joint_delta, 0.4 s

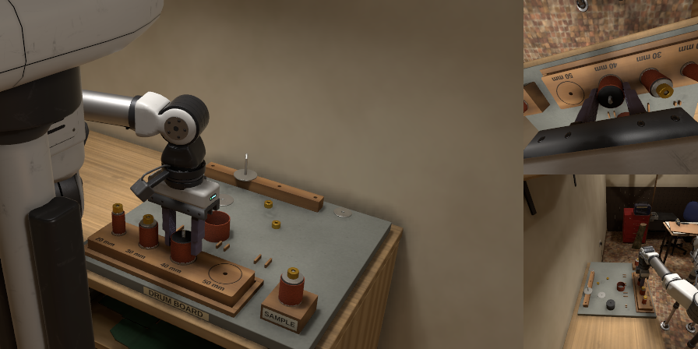R joints -69 91 90 143 90 89 106, 533 -17 885, 0 0 -100, 1 100 0, 42. Torso joints 628. Base. Camera -163 -486 1455, 80 38 -46, 46 -89 7

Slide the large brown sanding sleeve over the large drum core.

R499500502503506498498515 B500500500
